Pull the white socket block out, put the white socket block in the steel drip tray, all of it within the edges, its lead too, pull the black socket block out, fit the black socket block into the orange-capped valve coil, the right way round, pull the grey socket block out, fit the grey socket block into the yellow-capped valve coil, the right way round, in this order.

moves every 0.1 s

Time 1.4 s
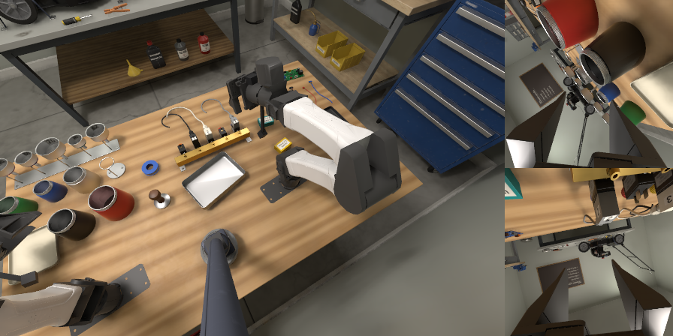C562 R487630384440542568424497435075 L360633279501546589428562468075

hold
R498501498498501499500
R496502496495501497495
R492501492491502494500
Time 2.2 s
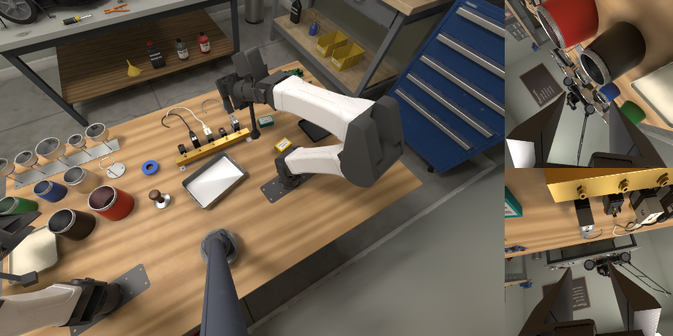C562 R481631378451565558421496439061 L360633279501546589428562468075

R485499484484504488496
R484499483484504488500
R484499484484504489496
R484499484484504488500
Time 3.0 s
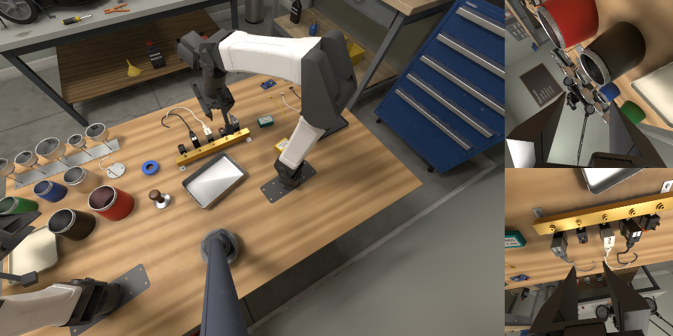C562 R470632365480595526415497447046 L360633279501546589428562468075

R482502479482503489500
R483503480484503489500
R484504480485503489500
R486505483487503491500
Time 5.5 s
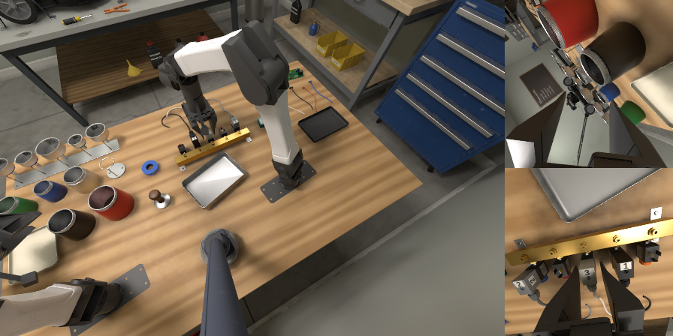C562 R462648359504600493412500452037 L360633279501546589428562468075

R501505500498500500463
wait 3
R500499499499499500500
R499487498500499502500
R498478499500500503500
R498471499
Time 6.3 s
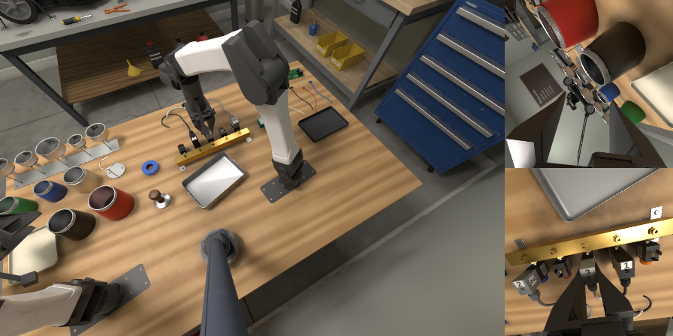C562 R462647359504600492412500452021 L360633279501546589428562468075

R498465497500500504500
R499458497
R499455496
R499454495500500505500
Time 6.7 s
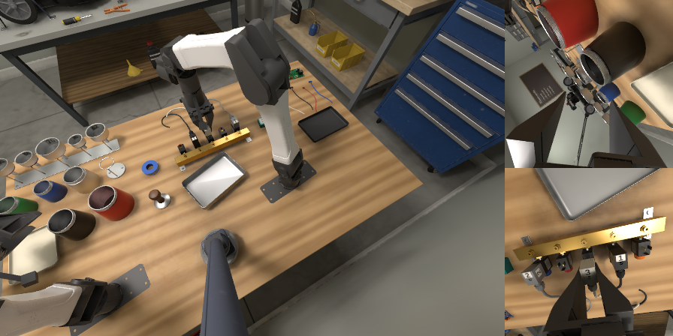C562 R461640359503600492412499452021 L360633279501546589428562468075

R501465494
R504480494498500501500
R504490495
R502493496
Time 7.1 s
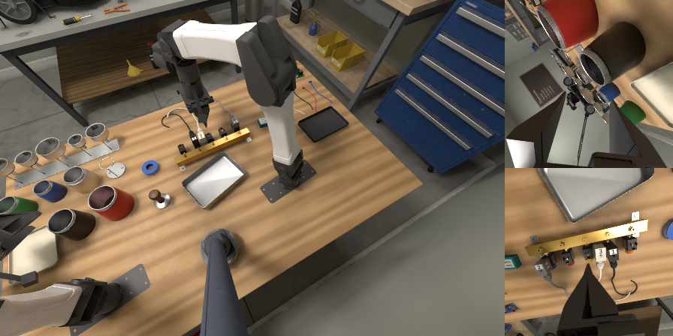C562 R462633358501600492412497452000 L360633279501546589428562468075

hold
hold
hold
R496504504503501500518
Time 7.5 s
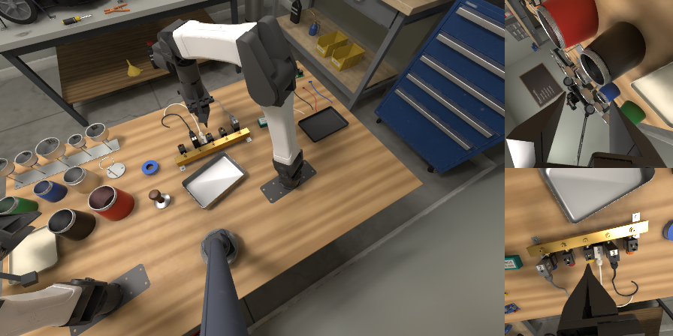C562 R462633358501600491412497452000 L360633279501546589428562468075

R492508508506501501523
R487513514510502502500
R483517518512503503506
R480522522515505503500
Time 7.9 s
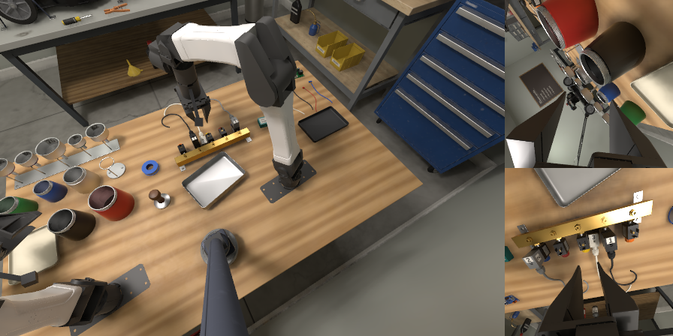C562 R457637364496600506411499455029 L360633279501546589428562468075

R480524523515505503500
R483524520513504503500
R488521515510503502500
R492518509507502501500
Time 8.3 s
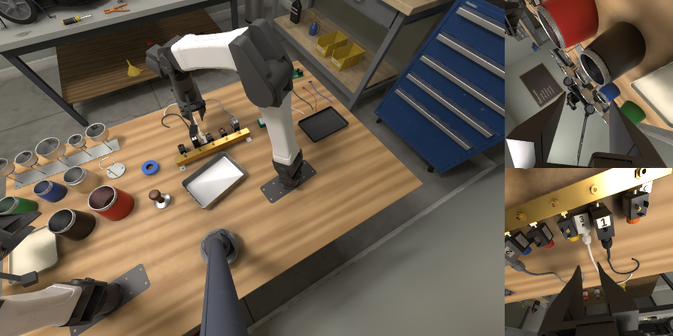C562 R451643371492597522409502459029 L360633279501546589428562468075

R495515505504502500500
R497512503502501500500
R499510501501501499500
hold
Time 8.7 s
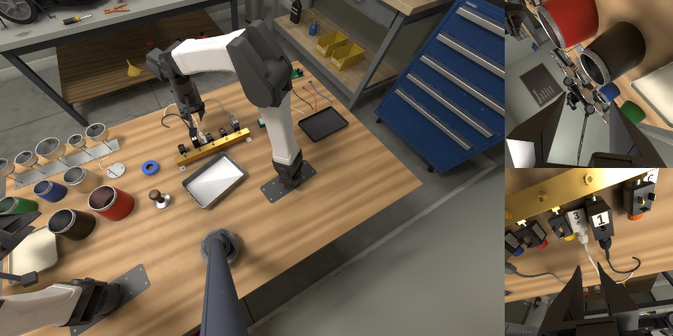C562 R450645372491596525408502460029 L360633279501546589428562468075

R500507500
hold
hold
R500512502500498500500
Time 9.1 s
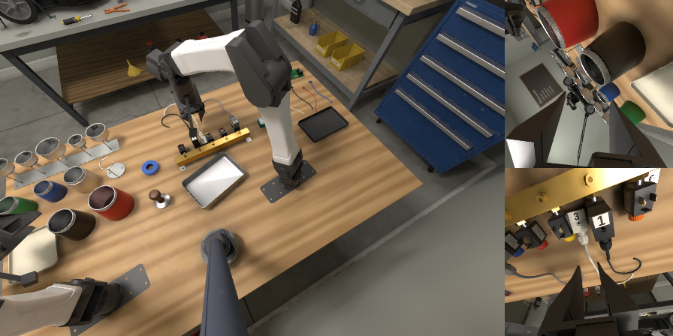C562 R450646373492596525408502460029 L360633279501546589428562468075

R501518504499497500496
R501525504499496500500
R501526504499497500500
R502523503
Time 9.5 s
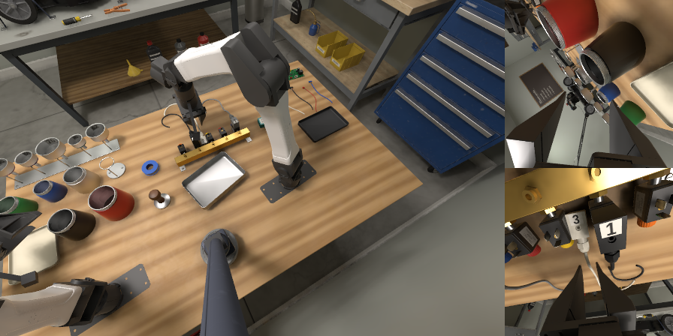C562 R449653374489596525410501457025 L360633279501546589428562468075

R501518502
R501514501499499499500
R502511500499499499497
R503509500
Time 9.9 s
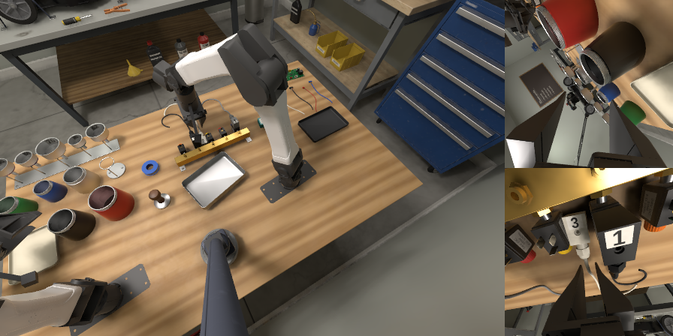C562 R449655374489596525410501456022 L360633279501546589428562468075

hold
hold
R502506499499499499478
hold
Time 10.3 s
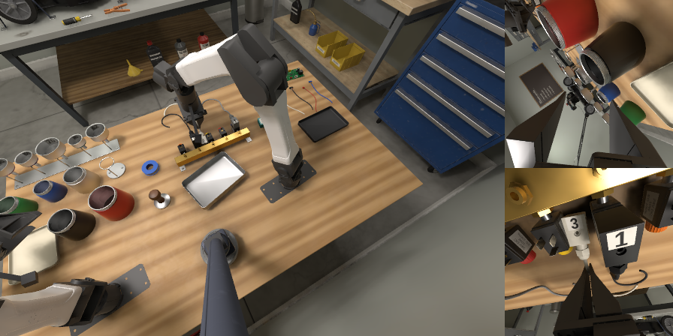C562 R449656374489596525410501456003 L360633279501546589428562468075

hold
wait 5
R498503504
R494500509
R489499518
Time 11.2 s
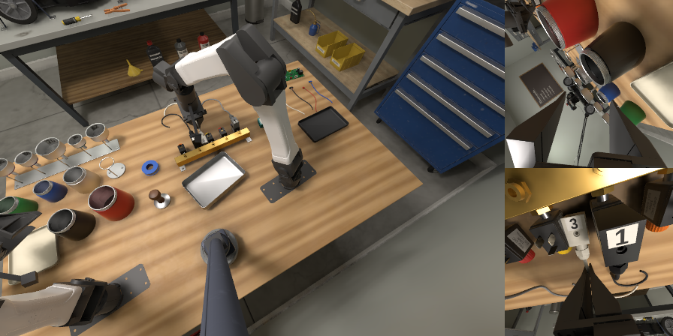C562 R449656375490597524410501456003 L360633279501546589428562468075

R487498524
R490499527500500501500
R494500525
R498501519
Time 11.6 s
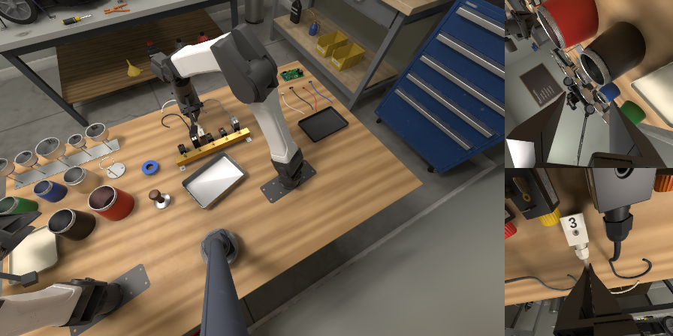C562 R445655384489596524410501456003 L360633279501546589428562468075

R500502514
R501503508
R501503506499499500522
hold
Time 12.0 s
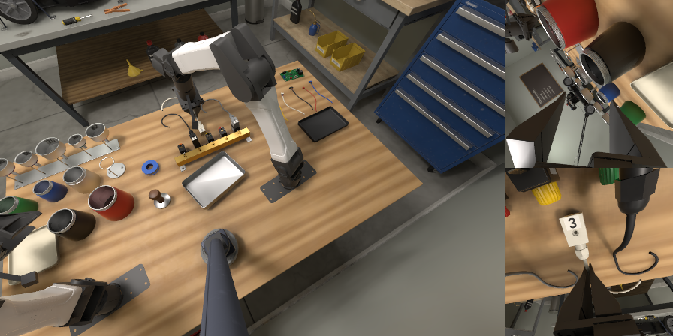C562 R445655387489596524410501456003 L360633279501546589428562468075

R500502503
hold
R499500502500500500505
R498492499501500501500
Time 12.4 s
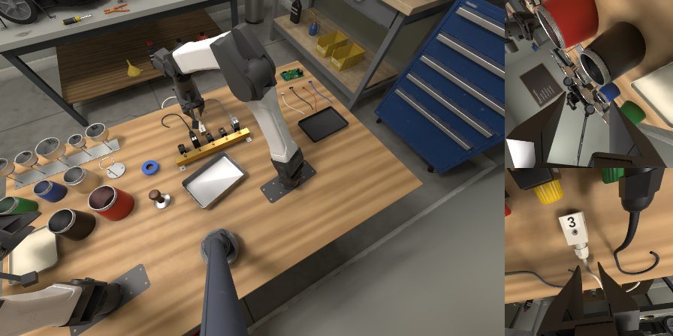C562 R445655387489596524410501456030 L360633279501546589428562468075

R499483494502500501508
R503477485500501500500
R506474475497500500503
R510478469495500499500
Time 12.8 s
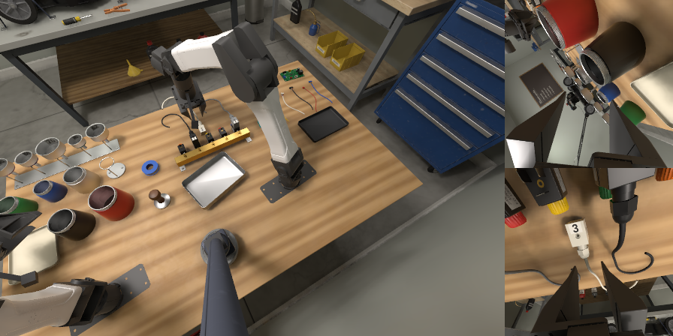C562 R446651383490597522410501456041 L360633279501546589428562468075

R512485468494500498500
R513493472494500498500
R510497478495500498500
R508498484496501498500
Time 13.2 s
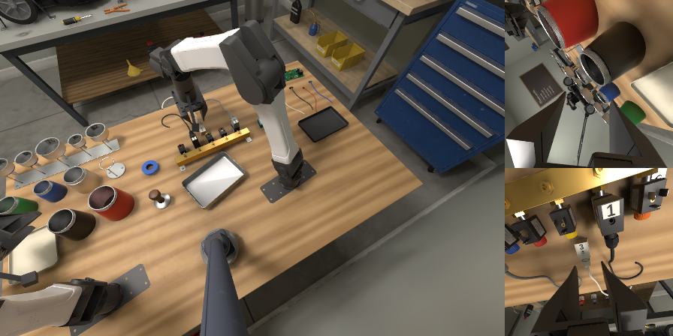C562 R450648374492598516411500455041 L360633279501546589428562468075

R505497488497501499503
R504496491
R503496492499500500500
hold
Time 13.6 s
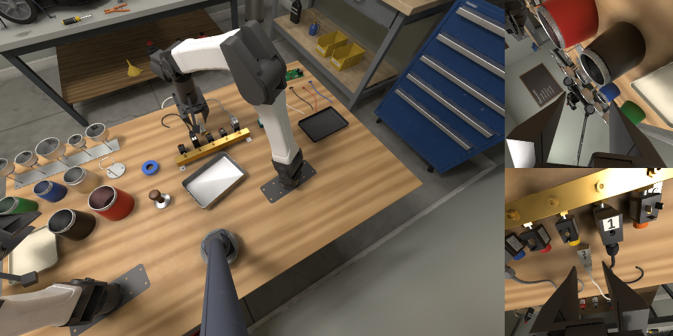C562 R451648371493599514410500456044 L360633279501546589428562468075

hold
hold
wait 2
R502504499502501501496
R503511501505500501492
